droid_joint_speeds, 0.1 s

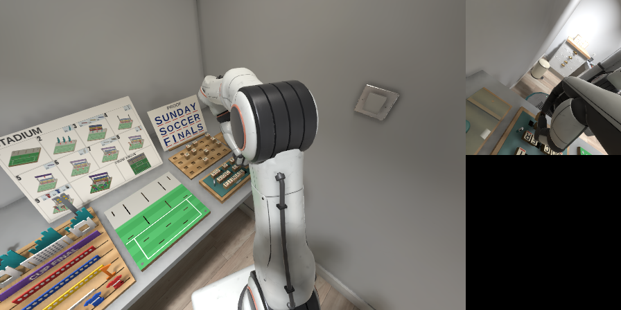R joints 5 19 97 -59 120 112, 486 -126 75, 0 0 -100, -91 -41 0, 3, tips 25 49 155, 26 82 157, 9 64 89, -14 61 79, -31 59 72. Torso joints 370. Camera 17 125 637, 66 -27 -70, -38 -92 0

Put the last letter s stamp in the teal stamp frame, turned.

[0.02, -0.04, 0.11, 0.13, -0.16, 0.22, 1.00, 0.000, 0.000, 0.000, 0.000, 0.000, 0.000, 0.000, 0.000, 0.000, 0.000, 0.000, 0.000, 0.000, 0.000, 0.000, 0.000]
